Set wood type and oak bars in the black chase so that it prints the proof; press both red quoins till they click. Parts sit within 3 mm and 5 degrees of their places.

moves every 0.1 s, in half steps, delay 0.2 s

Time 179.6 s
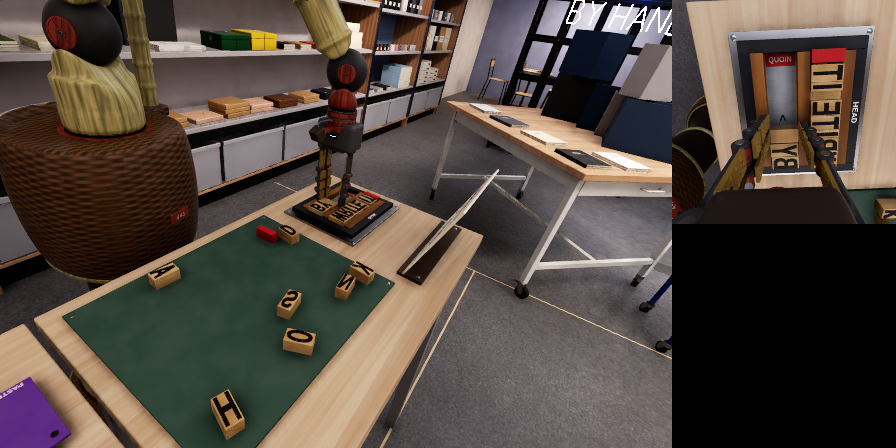C532 R506594430500600499582499443041e438444436

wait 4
R494496499
hold
hold
hold
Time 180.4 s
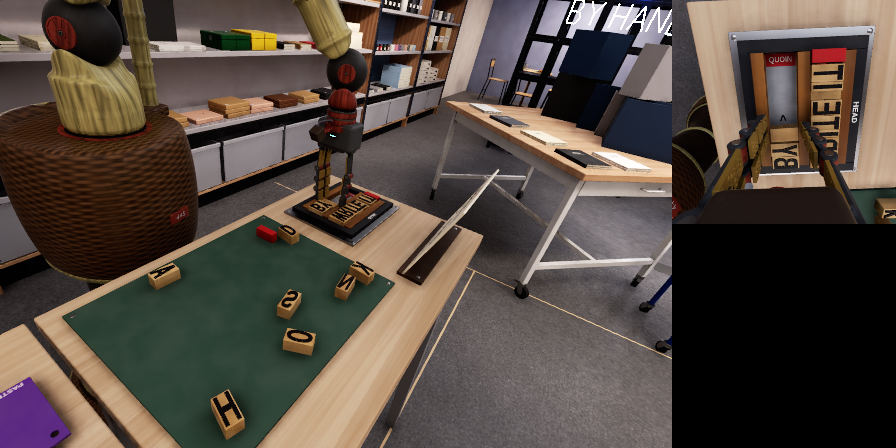C532 R505594430500600499582499443047e438444436

R498478497
R497462488500500500504
R488456446500504500500
R475464401500506500500
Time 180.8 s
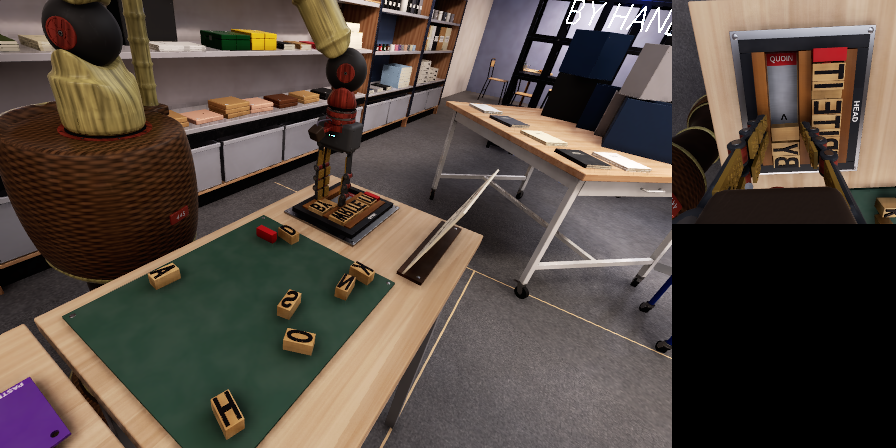C532 R505592430501600499582499443047e436442435

R472474375500508500500
R474482371500508500500
R473488372498508501500
R473490372498510501500
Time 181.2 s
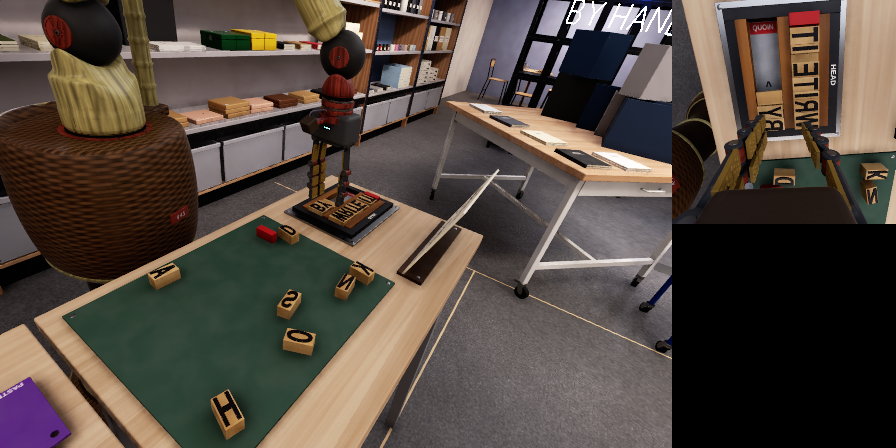C532 R502586413501600500580499440051e432439428

R473492372498510501500
R473492369498508501500
R473494369498508501500
R473496369497508499500
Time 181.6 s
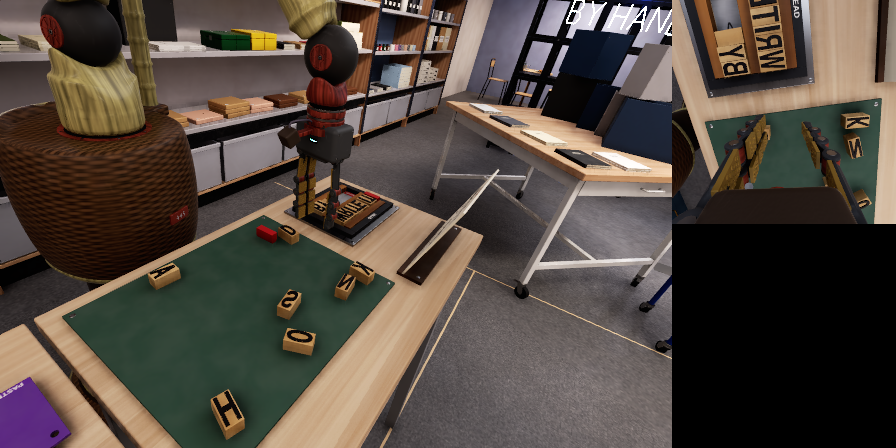C532 R496584387500600500576500435051e429439416

R472498370497508499500
R473498372498508501500
R474498371498508501500
R474500371498508501500
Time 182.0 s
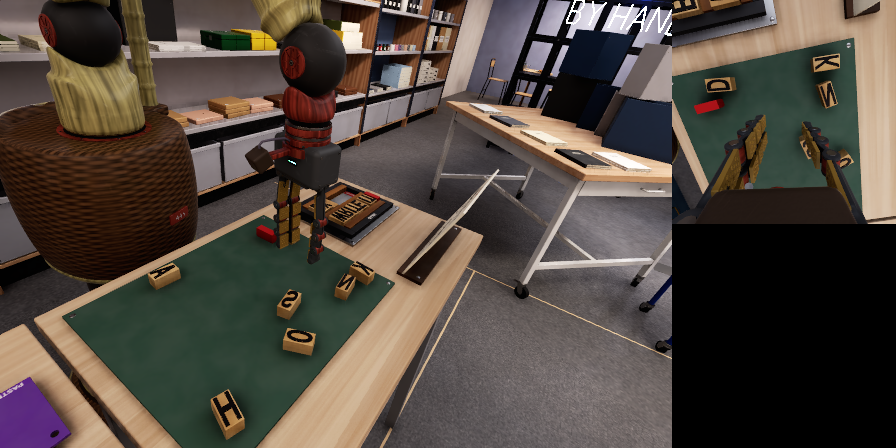C532 R490584356500600501572500430051e427444399

R474500371497508499500
R473502372497510499500
R473504372496510501500
R474506378497508502500
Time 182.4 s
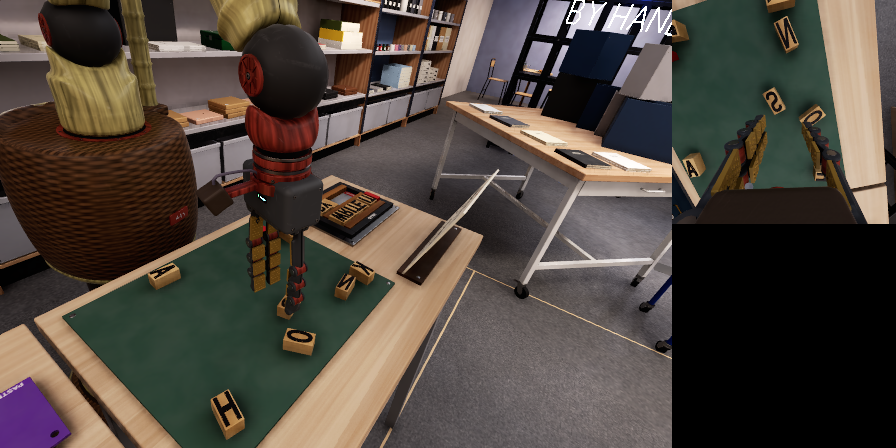C532 R485584332500600501568501427051e427448389

R479508399498506501500
R485510426497504499500
R492506462
R498500489497502499500
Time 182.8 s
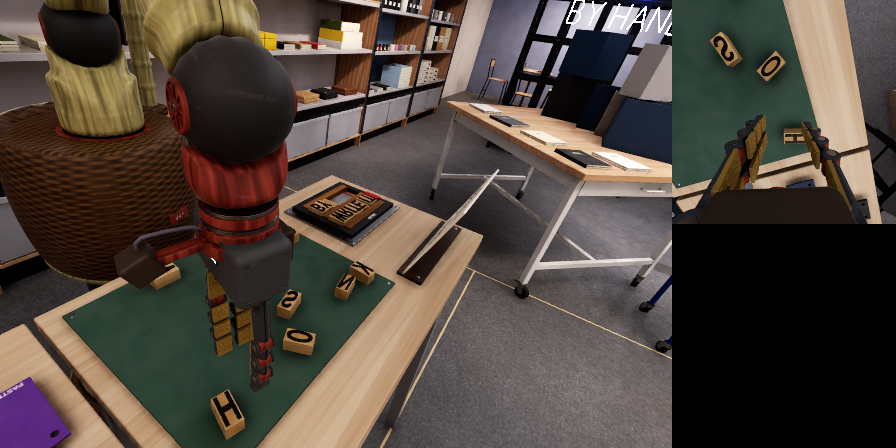C532 R480586307499600501564502423051e426457375

R499496503
hold
hold
hold
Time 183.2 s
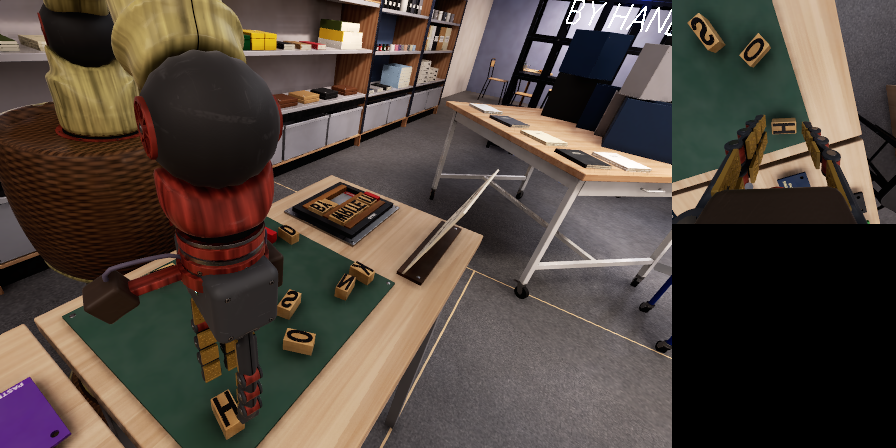C532 R479587302500600500562501422051e426460372

R499498503
R501496504
hold
hold
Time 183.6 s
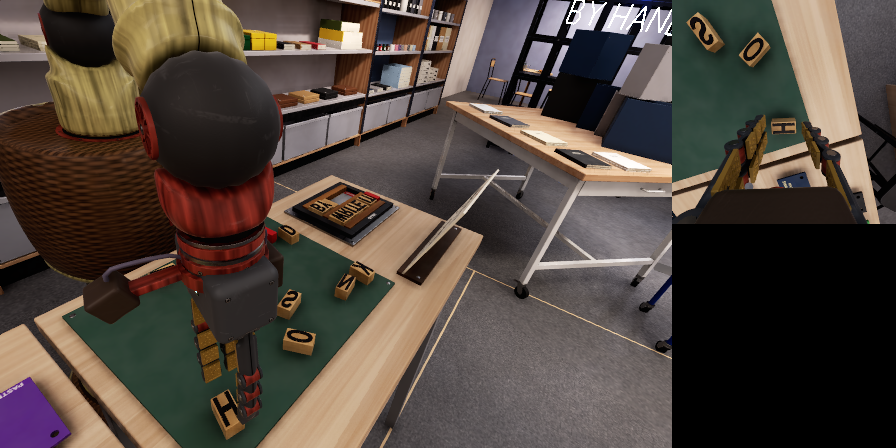C532 R479587302500600500562500422051e426460372

hold
R498512504
R498528504
R498532504
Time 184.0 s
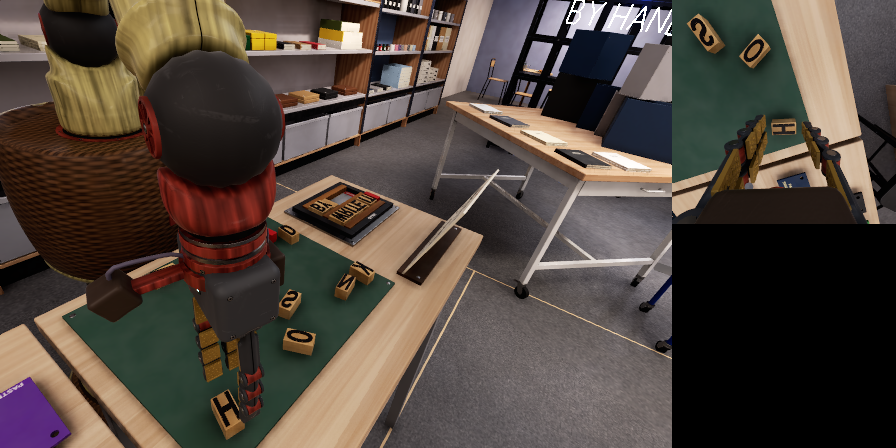C532 R479587302500600500562500422051e426460372

R500522500
R498512501
R498506504
hold
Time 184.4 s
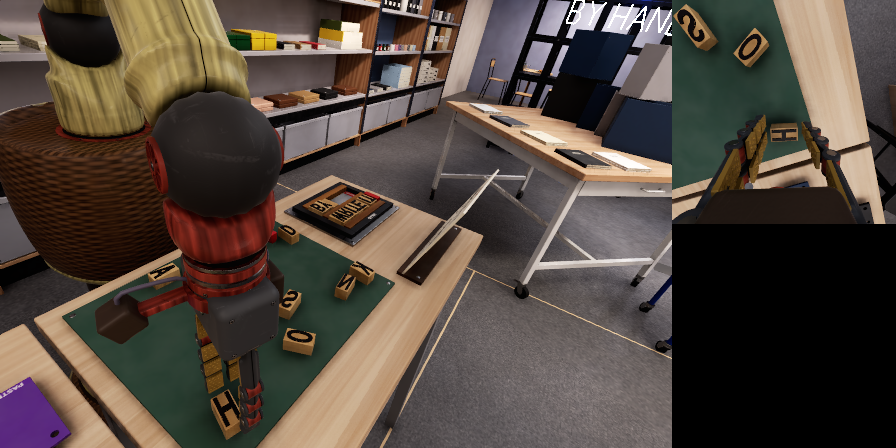C532 R479594302499600500562501422051e427463370

R499496503
R499496503500500500487
hold
hold
hold
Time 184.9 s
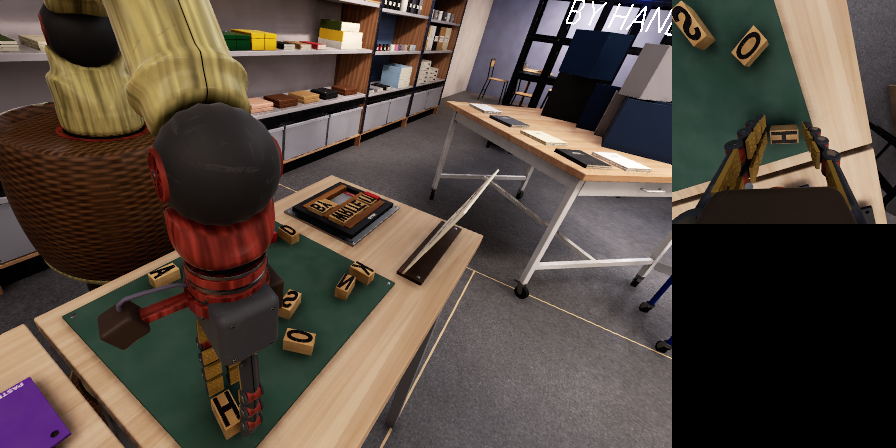C532 R479595302500600500562500422051e427463370

hold
hold
hold
hold
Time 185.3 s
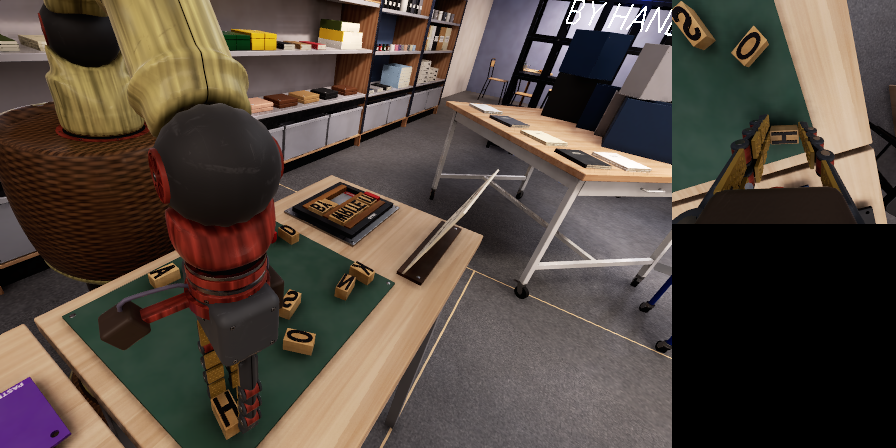C532 R479595302500600500562501422041e427464370

R498496501498500501496
hold
hold
hold
hold
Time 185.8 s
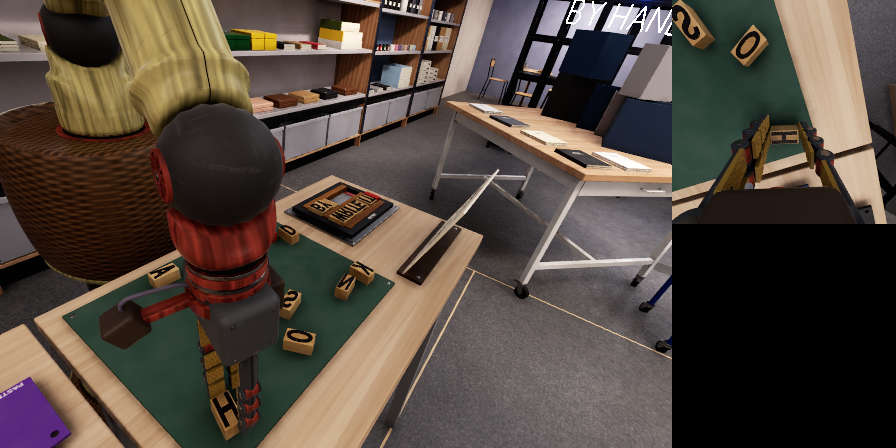C532 R479595302499600500562500422041e428464370

hold
hold
hold
R498494504
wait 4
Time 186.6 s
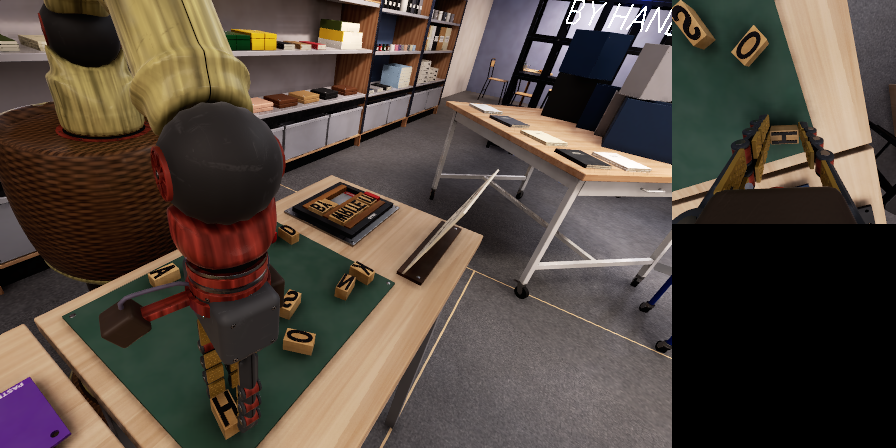C532 R479595302499600500562500422041e427463370

R499478503
R498462508
R505450537500498500500
R514454572503494501500
R522464603501492502500
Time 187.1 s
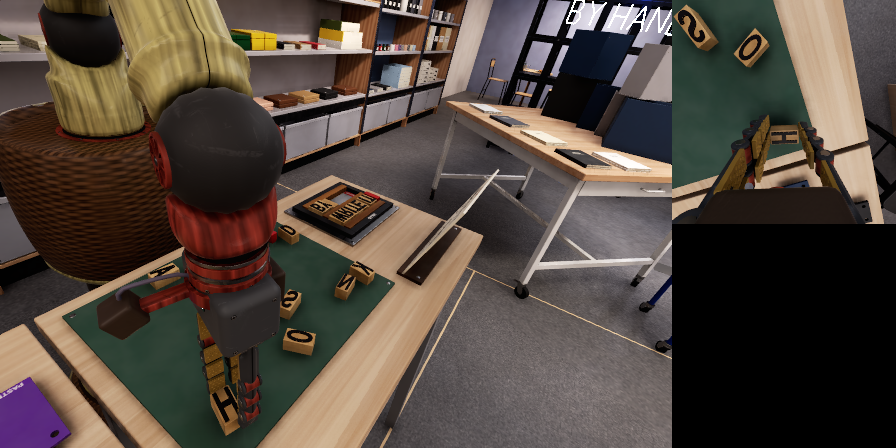C532 R479590303499600500562500422041e426459374

R526478619502492503500
R526488627504494502500
R525490625504494502500
R524492623504492502500
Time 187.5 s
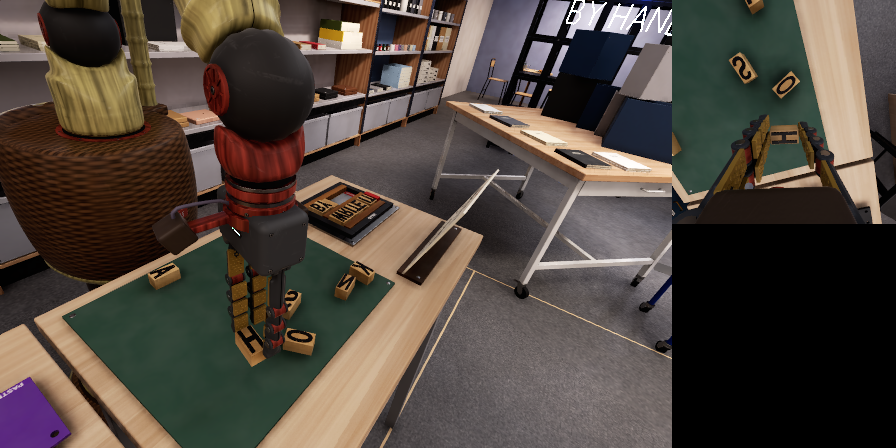C532 R484584322498600500566501425041e427452383

R525494625504492502500
R526494627504492502500
R525496628504492502500
R526496627504492502500
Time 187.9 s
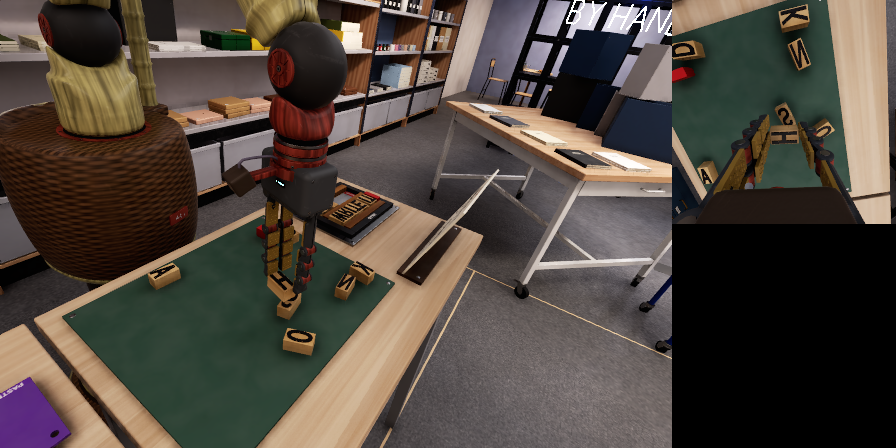C532 R489583347497600501570503428041e429446396

R526496627504492502500
R526496627504492502500
R525498625506492501500
R527500624506492501500
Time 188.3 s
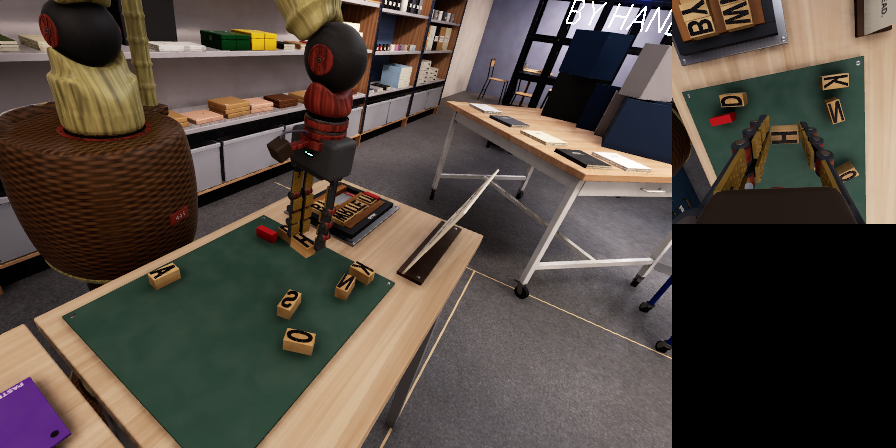C532 R496583377494600502574506433041e432441412

R527500624506492501500
R527502624504492502500
R525504625504492502500
R527504624506492501500
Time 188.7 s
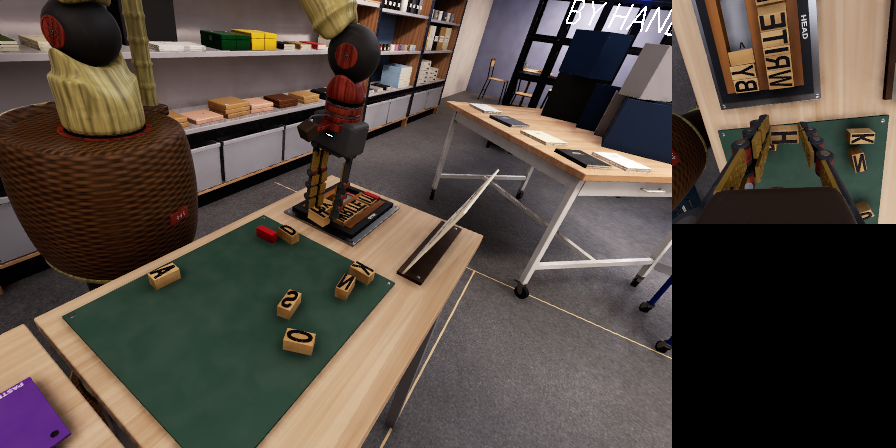C532 R502583403493600504578508438041e435441424

R526506619506494501500
R519510598506494501500
R514514572
R508508538504498499500
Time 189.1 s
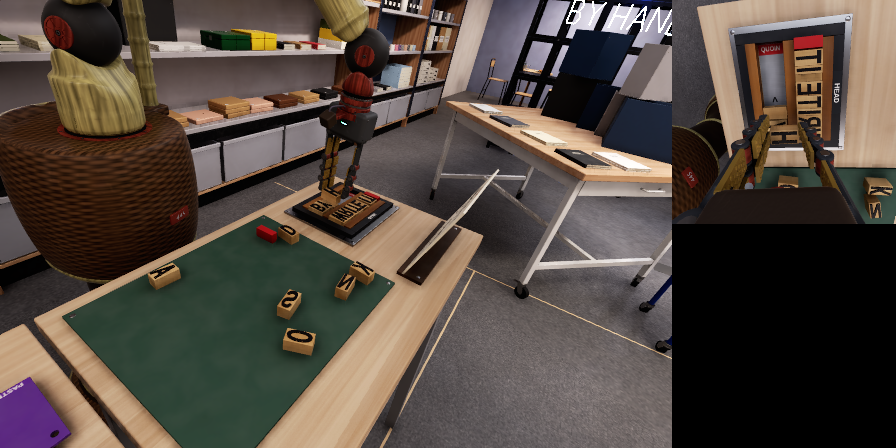C532 R507585426491599505581510442041e438442432

hold
hold
hold
R497498499
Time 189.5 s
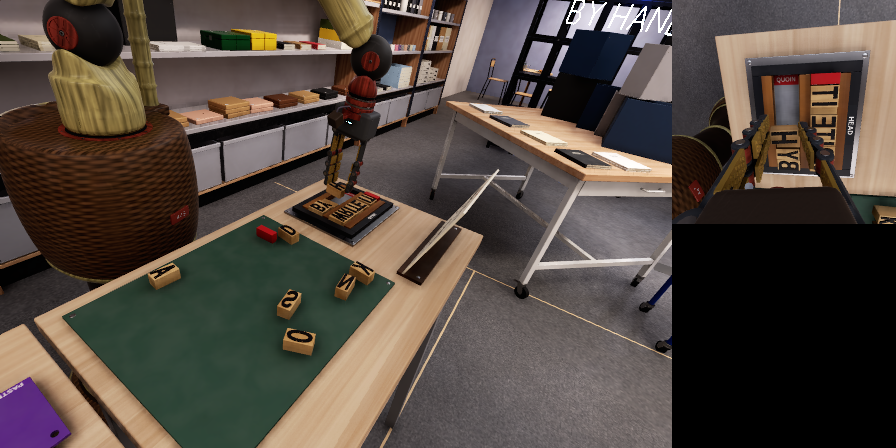C532 R510587436490599506582512444041e441444436

hold
R499498498
R498498497
hold
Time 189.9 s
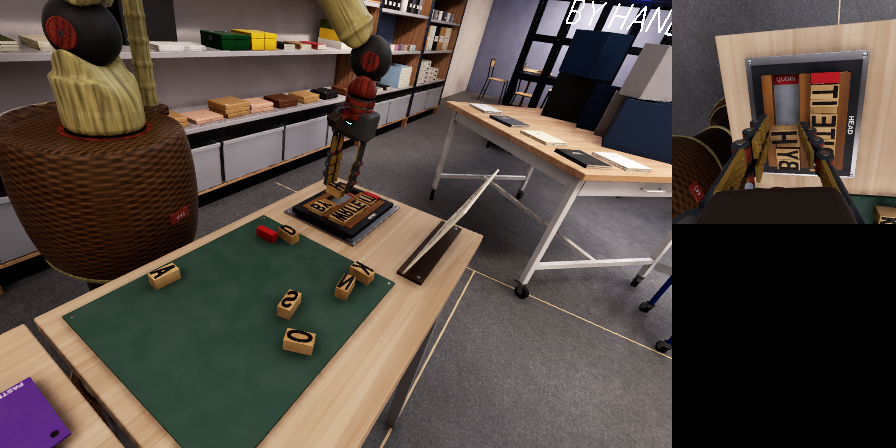C532 R510587436490599507582512444041e441444436

hold
hold
R497500499
R496504498
R496508498
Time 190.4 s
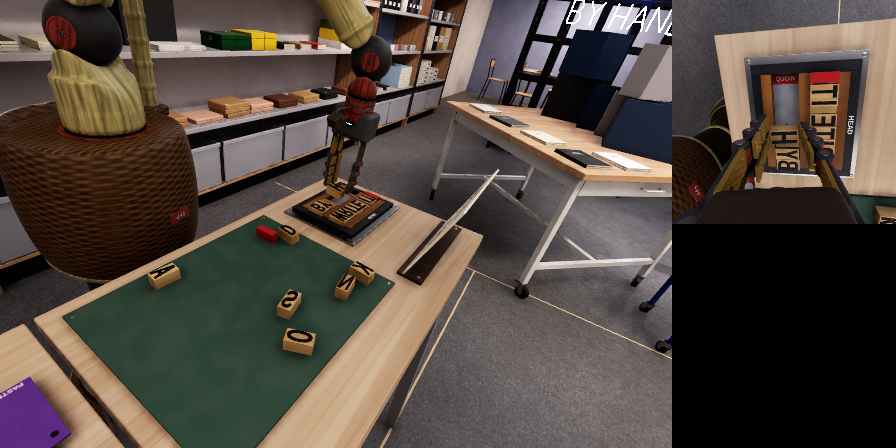C532 R510587435490599507582512444041e441445436

R499508498
R499508498
R499506498
R501504497
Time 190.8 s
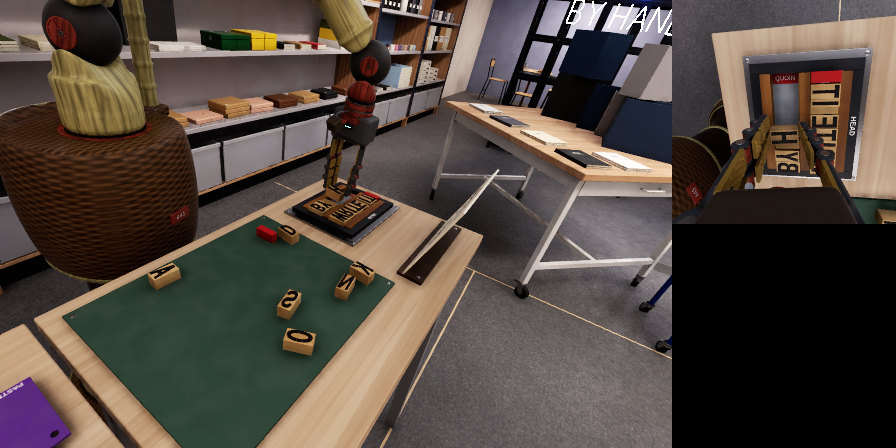C532 R510590435490599507582512444041e443446436

R502502496498500497500
R499502498493500493500
R493502500490500488500
R492504498491500487500
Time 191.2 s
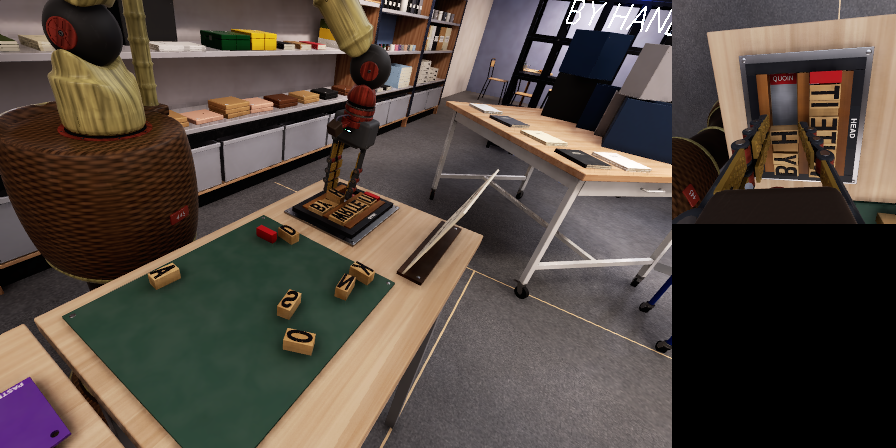C532 R510591435491599506582510443041e442446436

R491504497493500490500
R492506496496500493500
R494508499
R494506499
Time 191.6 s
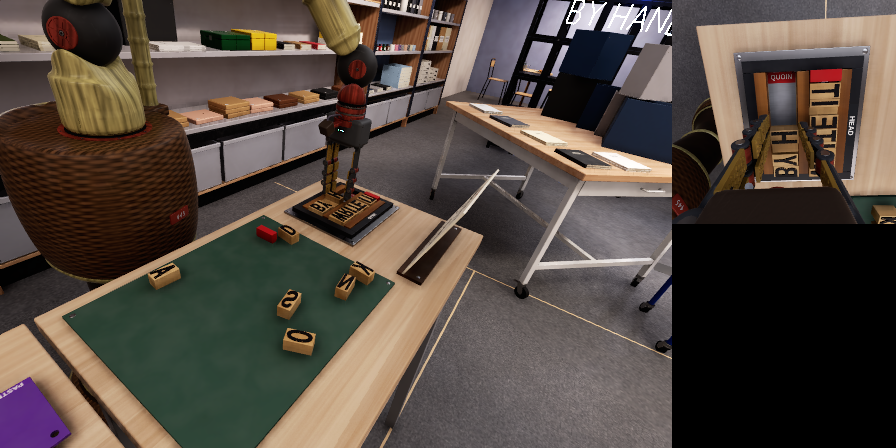C532 R509593435500600499582500443041e439444438

hold
R496496498500500500510
R497496499500500500506
hold
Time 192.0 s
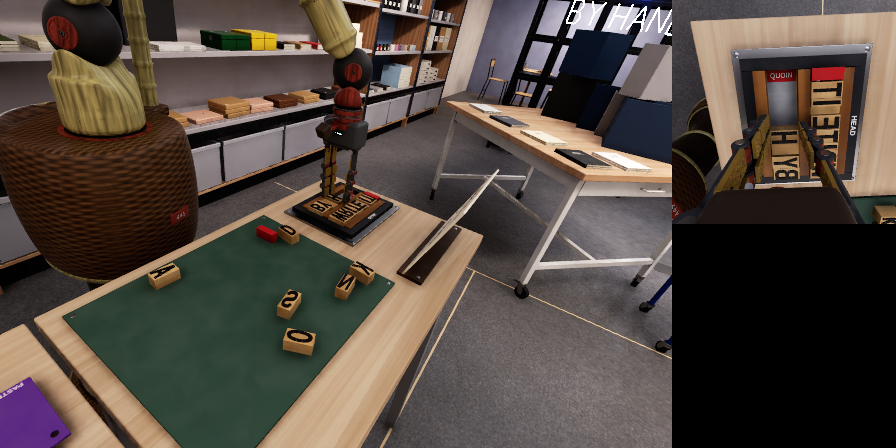C532 R509594435500600499582499443041e440445438

hold
hold
hold
hold
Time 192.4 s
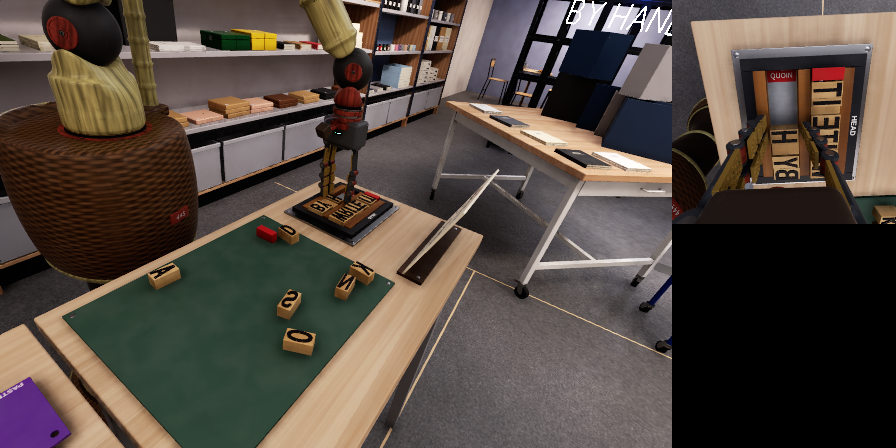C532 R509594435500600499582499443051e440445438

hold
hold
hold
hold
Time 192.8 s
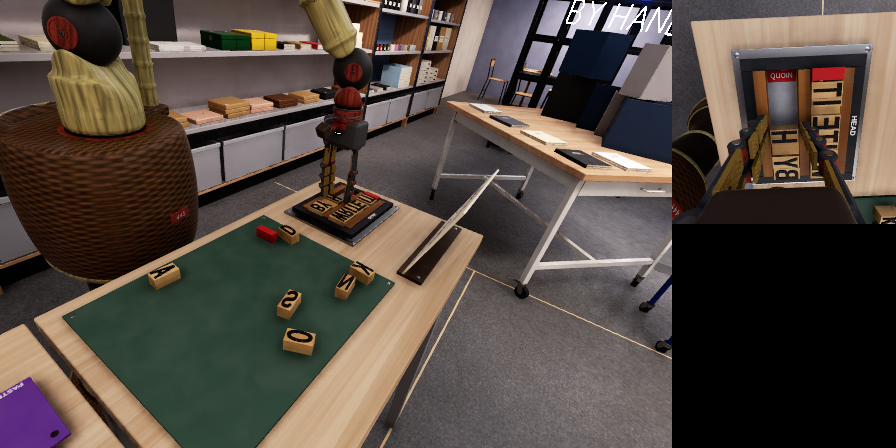C532 R509594435500600499582499443047e440445438

hold
hold
R498496497
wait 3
R497480499
R491464494502504499504
R465456465502520499500
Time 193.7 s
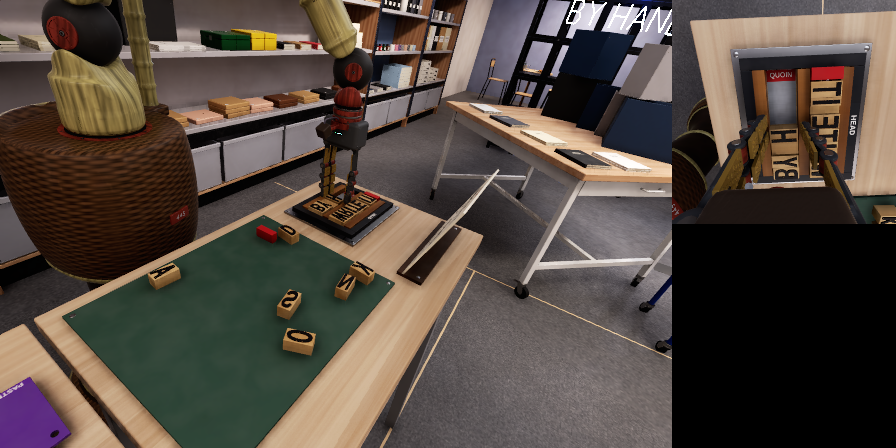C532 R509594435500600499582499443047e440445438

R436462432500538500500
R419470414500550500500
R416480409501552502500
R416488409501554502500
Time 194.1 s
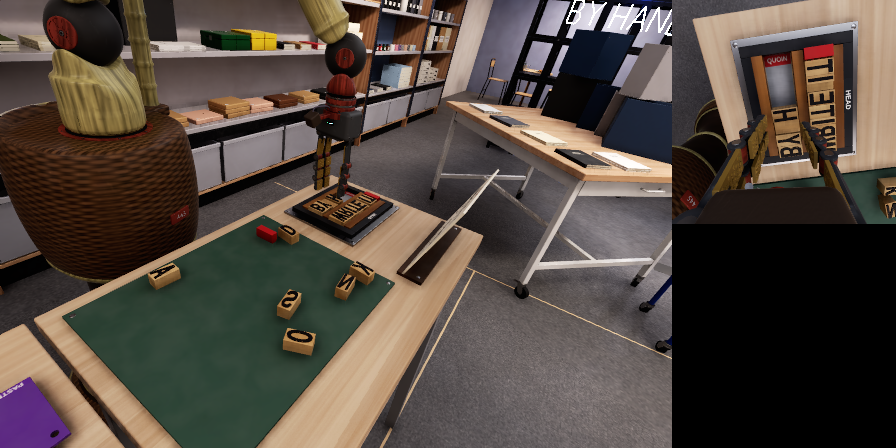C532 R500586426501600499570499429051e428437433

R417492411498554501500
R415494412498554501500
R414494410498554501500
R415496408499554503500
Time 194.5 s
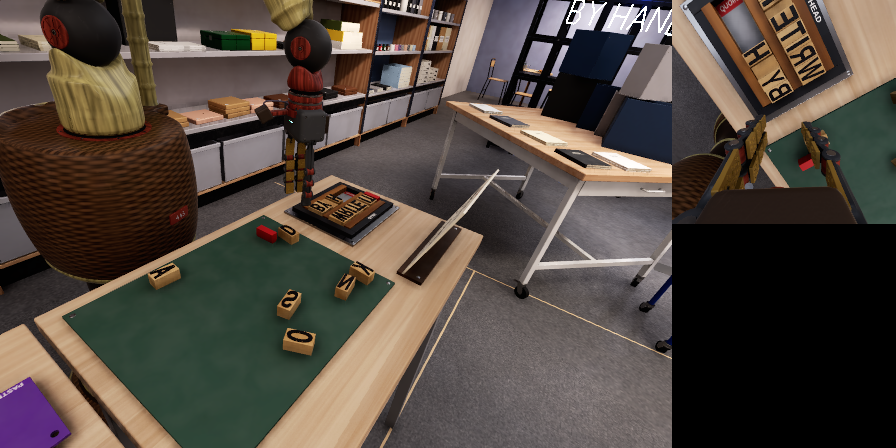C532 R483584407501600500538500408051e418433425

R415496408499552503500
R415498408498552501500
R416498409498554501500
R414502410498554501500
